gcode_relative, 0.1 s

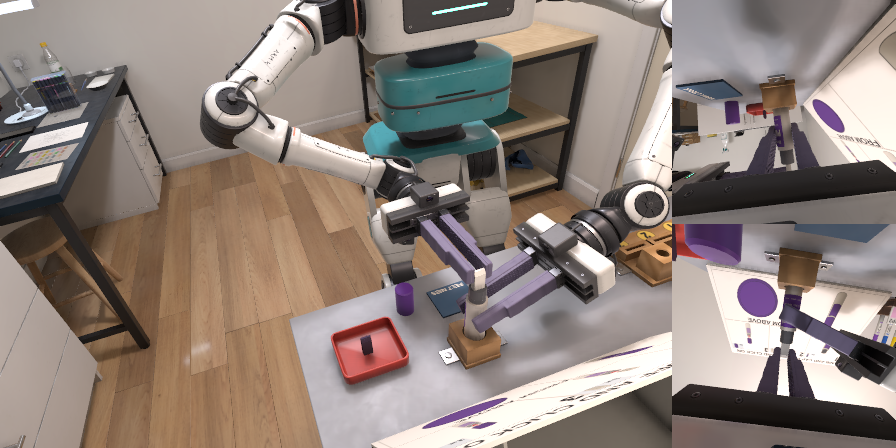R 568 -126 154, 98 17 1, -17 98 1, 14. L 577 -127 81, 21 -92 -33, 97 22 0, 27. Base. Camera 947 -297 540, -81 1 -59, 12 98 -14

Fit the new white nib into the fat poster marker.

T1 G91 G1 X-0.1 Y-0.1 Z-4.9 A0.0 B0.0 C0.0 S0.0
T2 G91 G1 X0.0 Y0.0 Z0.0 A0.0 B0.0 C0.0 S0.0
